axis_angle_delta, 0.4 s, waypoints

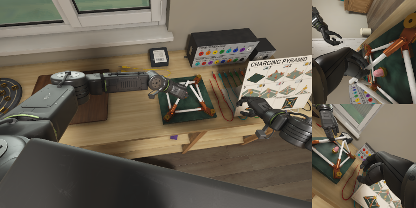R 453 -279 193, 31 14 -94, 86 39 34, 20, tips 12 23 104, 20 56 105, 6 55 105, -8 34 56, -18 33 50. L 533 -33 117, 61 -28 -74, 42 91 0, 7, tips 13 -29 105, 20 -49 105, 5 -49 106, -8 -35 49, -18 -35 44. Base. Head 12 60. Camera 119 13 694, 49 11 -87, 21 -98 0

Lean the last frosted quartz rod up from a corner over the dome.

right position: 0.0 0.0 0.0; gripper: 2.0; thumb: 0.0 -0.1 0.0; index: 0.0 0.1 0.0; middle: 0.0 0.0 0.0; ring: 0.0 0.0 0.0; little: 0.0 0.0 0.0
left position: -0.7 0.3 -0.8; gripper: 0.0; thumb: 0.1 -1.0 -0.3; index: -0.1 0.4 -0.1; middle: 0.0 0.5 -0.2; ring: 0.0 0.0 0.0; little: 0.0 0.0 0.0
